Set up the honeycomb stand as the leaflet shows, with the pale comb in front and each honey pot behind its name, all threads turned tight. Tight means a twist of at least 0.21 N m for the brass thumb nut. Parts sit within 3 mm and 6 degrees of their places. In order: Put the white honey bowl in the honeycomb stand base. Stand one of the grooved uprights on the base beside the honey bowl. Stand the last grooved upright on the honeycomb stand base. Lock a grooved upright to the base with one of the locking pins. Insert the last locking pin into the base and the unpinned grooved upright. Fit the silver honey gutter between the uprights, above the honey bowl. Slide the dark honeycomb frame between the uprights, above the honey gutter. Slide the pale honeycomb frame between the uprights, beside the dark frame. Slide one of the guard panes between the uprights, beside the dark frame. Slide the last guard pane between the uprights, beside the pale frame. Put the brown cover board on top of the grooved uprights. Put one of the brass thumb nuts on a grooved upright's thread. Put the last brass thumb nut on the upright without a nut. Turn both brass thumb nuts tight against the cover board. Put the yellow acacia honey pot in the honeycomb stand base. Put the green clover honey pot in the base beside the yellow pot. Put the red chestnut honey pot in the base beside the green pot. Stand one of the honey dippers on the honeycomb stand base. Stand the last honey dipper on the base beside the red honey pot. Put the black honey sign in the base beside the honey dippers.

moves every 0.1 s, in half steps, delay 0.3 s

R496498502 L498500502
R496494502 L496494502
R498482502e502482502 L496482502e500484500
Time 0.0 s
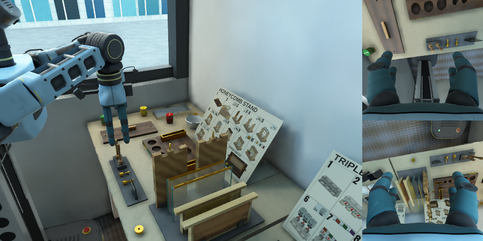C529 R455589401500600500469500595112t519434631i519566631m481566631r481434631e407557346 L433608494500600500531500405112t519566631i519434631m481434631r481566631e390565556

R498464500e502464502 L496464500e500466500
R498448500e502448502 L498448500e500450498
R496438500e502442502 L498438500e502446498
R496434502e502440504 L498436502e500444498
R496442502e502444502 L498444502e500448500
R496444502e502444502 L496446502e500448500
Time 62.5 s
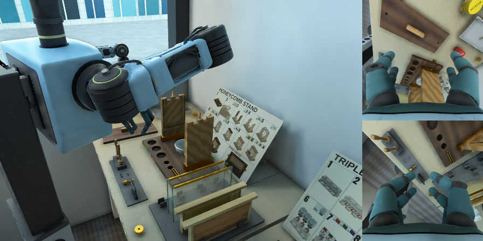C529 R459622452501600499600499500026t519479631i519521631m481521631r481479631e518538413 L434625548514598489562500579107t519562631i519438631m481438631r481562631e359570517

R462572486496390498500
R460572480496390496500e450532548
R458574474496390494500
R458576470496392492500
R454578462498392490500e438544544 Le502502500
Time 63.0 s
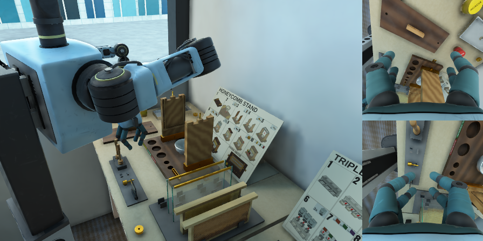C529 R451638451503600498568500574026t519479631i519521631m481521631r481479631e511547423 L434625548514598489562500579107t519562631i519438631m481438631r481562631e359570517

R454582458498392490500e448578530
R454586454500396490500e464606512
R456588456502404492500e474624494
R466578464504424494500e480608486
R478564476504444496500e486582482
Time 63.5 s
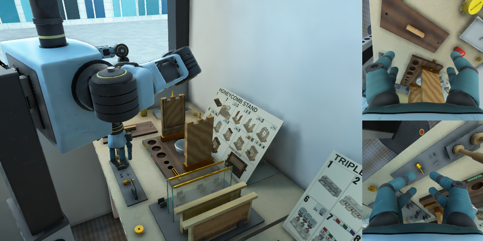C529 R442656444511599500493500600026t519479631i519521631m481521631r481479631e499560431 L434625548514598489562500579107t519562631i519438631m481438631r481562631e359571517

R490540486502468498500e494548486
hold
hold
hold
hold
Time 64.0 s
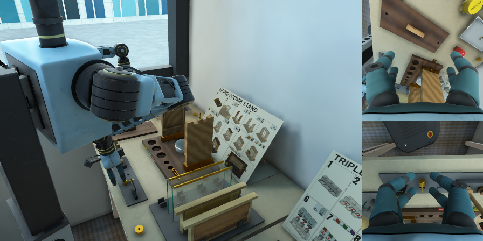C529 R437668439513599507454500589026t519479631i519521631m481521631r481479631e496576429 L434625548514598489562500578107t519562631i519438631m481438631r481562631e360570517

hold
hold
R500500496 L500498496
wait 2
R502514496e502520490
R504528498e506538480
R506538498e508550472 L500498496
R506536500e506550470
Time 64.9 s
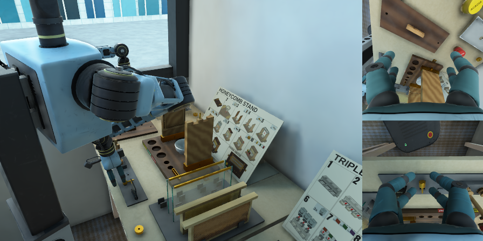C529 R437669439513599507454500589026t519479631i519521631m481521631r481479631e496576428 L434625548514598489562500579107t519562631i519438631m481438631r481562631e360571517

R506528498e504536476 L500498496
R502520498
hold
hold
Rt500509500i500495500m500495500r500505500
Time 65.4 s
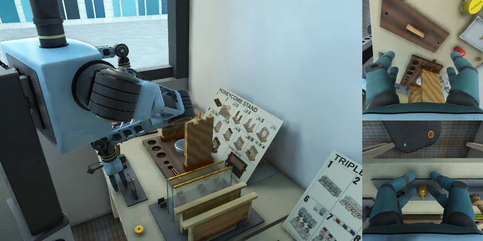C529 R438676439513599506455500589026t519479631i519521631m481521631r481479631e497586423 L434625548514598489562500579107t519562631i519438631m481438631r481562631e359571517

R500504498500500500500
Rt500504500i500495500m500495500
Rt500503500i500495500m500495500r500505500
Ri500495500m500495500r500505500
Rm500495500r500505500
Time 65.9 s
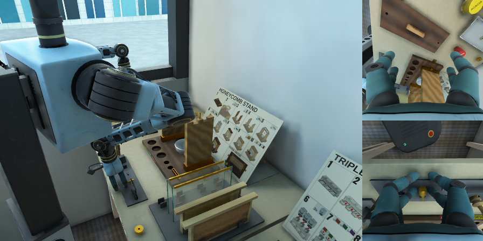C529 R438676439514599507455500589014t519486631i519517631m481518631r481481631e497586423 L434626548514598489562500579107t519562631i519438631m481438631r481562631e359571517

Rt500499500i500499500m500499500r500501500
Rt500503499i500495498m500494498r500506498
Rt500504498i500493497m500492497r500508497
Rt500505498i500493497m500491497r500509497
Rt500503499
hold
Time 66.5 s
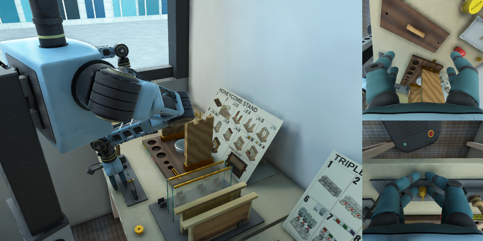C529 R438676439514599507455500589008t519488631i519512631m481515631r481484631e497586423 L434625548514598489562500579107t519562631i519438631m481438631r481562631e360571517

hold
R500482496500506500500
R502460496500516500500
R506432500502542500500
R512418502502568502500
R518414506504592500500
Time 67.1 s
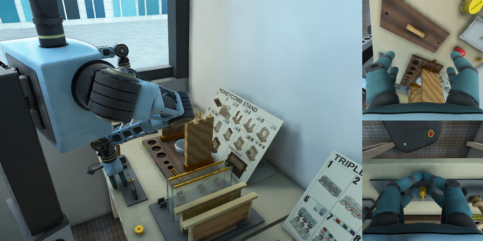C529 R438676439514599507455500589000t519492629i519506629m481515631r481485631e497586423 L434626548514598489562500579107t519562631i519438631m481438631r481562631e359571517

R524416506504604500500e534502474
R528424506504610498500
R532430506502612498500
R534436506502612498500
R536440506502612498500
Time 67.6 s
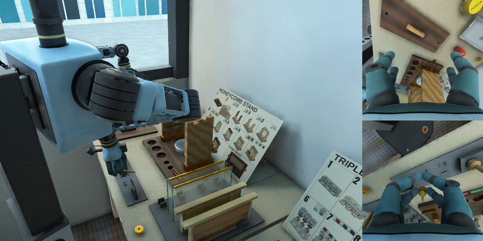C529 R441660440515599501503498600000t519492629i519506629m481515631r481485631e503583420 L434625548514598489562500579107t519562631i519438631m481438631r481562631e359571517

R538444504502612496500
R538448504502612496500
R540450502502612496500e528490474
R540452502500612496500e530486474
R542454500500612494500e536470476
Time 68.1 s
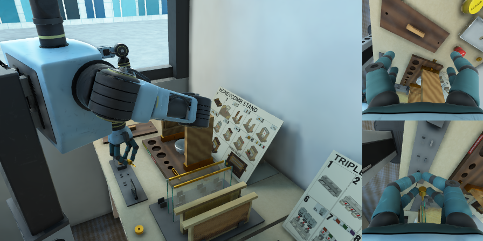C529 R448646441512599491576497565000t519492629i519506629m481515631r481485631e510584413 L434625548514598489562500579107t519562631i519438631m481438631r481562631e359571517

R544456500498612496500e536470472
R546458498498612496500
R548460498498612496500
R548464496498612496500
R550466496496610496500
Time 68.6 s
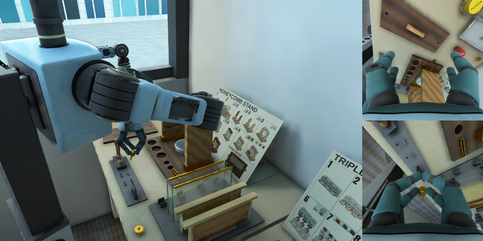C529 R457635442504599484599494487000t519492629i519506629m481515631r481485631e517581407 L434625548514598489562500579107t519562631i519438631m481438631r481562631e359570517

R550466494496610498500
R554466494496610498500
R556468494496610498500
R560470492494610498500
R562474490494610500500
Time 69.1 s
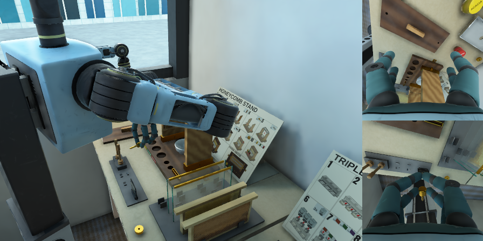C529 R468627442491598485550491414000t519492629i519506629m481515631r481485631e525579393 L434625548514598489562500579107t519562631i519438631m481438631r481562631e359570517

R566474488494612502500
R572476486496610502500
R576478486494610502500
R584482485494606504500
R592484485494598504500
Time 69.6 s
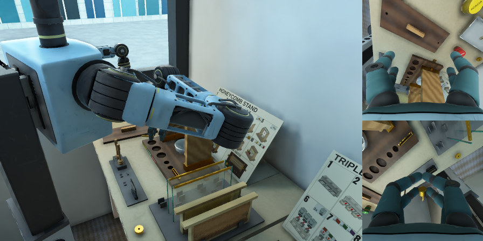C529 R480621441482598492478488403000t519492629i519506629m481515631r481485631e529577380 L434626548514598489562500579107t519562631i519438631m481438631r481562631e359570517

R614490483496576506500
R634498483496550508500
R652512491496526508500
R654530499494510508500
R642552515496502508500
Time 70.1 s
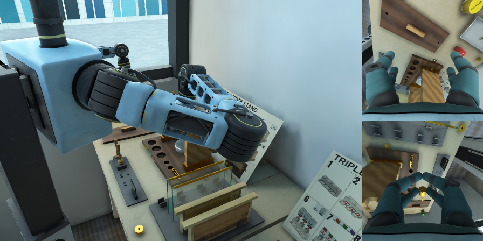C529 R499617438477597504418483445000t519492629i519506629m481515631r481485631e531572363 L434625548514598489562500579107t519562631i519438631m481438631r481562631e359570517

R620572527496498508500
R586596539496498506500
R552618544496498504500
R516638544498500504500
R488650538498500504500
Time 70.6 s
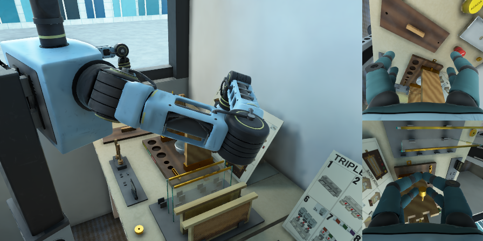C529 R532626440468595503414473456000t519492629i519506629m481515631r481485631e531574366 L435625548514599489562500579107t519562631i519438631m481438631r481562631e359570517

R468650526
R458642516500498500500
R460614506
R468582500500498500500
R480546496
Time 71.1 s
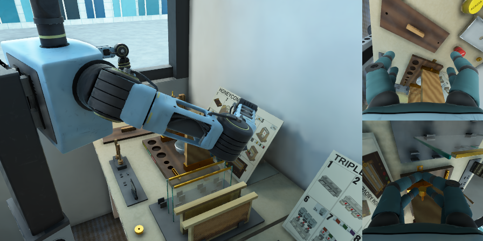C529 R534656448464593501416467458000t519492629i519506629m481514631r481485631e525586380 L435625548514599489562500579107t519562631i519438631m481438631r481562631e359570517

hold
hold
hold
R498500498
R496500498
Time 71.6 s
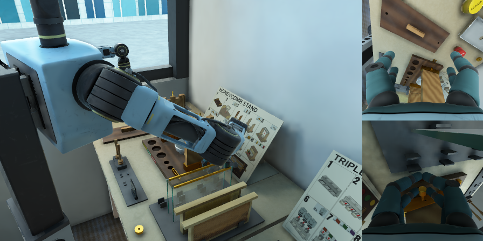C529 R529670449463593500416467457000t519492629i519506629m481514631r481485631e522590383 L434625548514598489562500579107t519562631i519438631m481438631r481562631e359570517

R490500496
R482500492502500498500
R482500494
hold
R496500502
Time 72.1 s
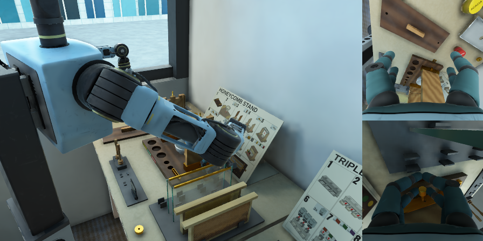C529 R528670448464593500416467457000t519492629i519506629m481514631r481485631e522590382 L435625548514598489562500579107t519562631i519438631m481438631r481562631e359570517

R496498504
R496498506
R496498506
R494498508
R494498508
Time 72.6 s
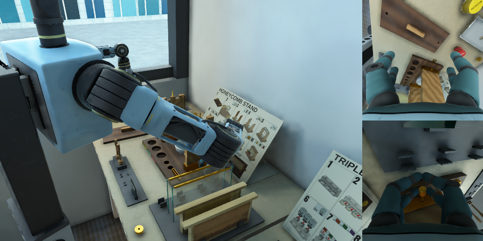C529 R526670449464593501416468457000t519492629i519506629m481514631r481485631e522590381 L435625548514598489562500579107t519562631i519438631m481438631r481562631e359570517

R492500510
R492500512
R492500514
R492498514
R490498514
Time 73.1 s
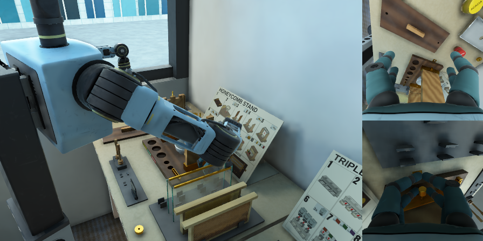C529 R525671451464593501416468457000t519492629i519506629m481514631r481485631e522591383 L435625548514598489562500579107t519562631i519438631m481438631r481562631e359570517

R490500514
R490500512502500502500
R492500510504500502500
R492498508504502502500
R494500506
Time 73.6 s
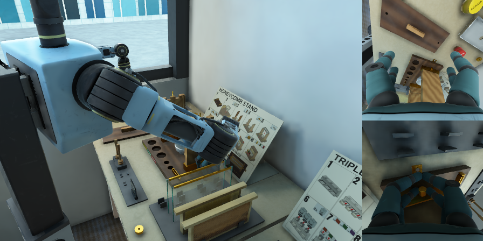C529 R523671454464593501416468457000t519492629i519506629m481514631r481485631e521591386 L434625548514598489562500579107t519562631i519438631m481438631r481562631e359570517

hold
hold
hold
hold
Rt500499500i500499500m500493498r500507498
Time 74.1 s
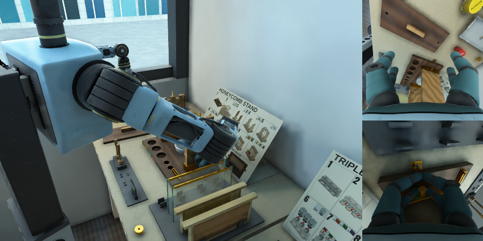C529 R522671456463593503416468457000t519492629i519506629m481514631r481485631e520591387 L435625548514598489562500578107t519562631i519438631m481438631r481562631e359570517

Rt500495501i500505501m500498499r500503499
Rt500491502i500511502m500503500r500498500
Rt500490502i500512502m500504500r500497500
Rt500489502m500504500r500497500
Rt500489502
Rt500489502r500498500
Rt500489503
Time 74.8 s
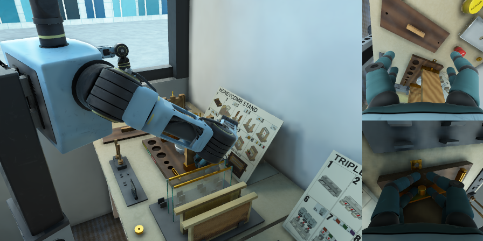C529 R522670456463593503416468457012t519488629i519516631m481517631r481482631e520591387 L434625548514598489562500579107t519562631i519438631m481438631r481562631e359570517

Rt500488503m500501500
hold
R506492496t500487503
R516472494t500487504m500501501
R526444490r500501500
R530418488t500503499i500497499m500497499r500504499
R516412480t500511497i500492498m500491497r500509498
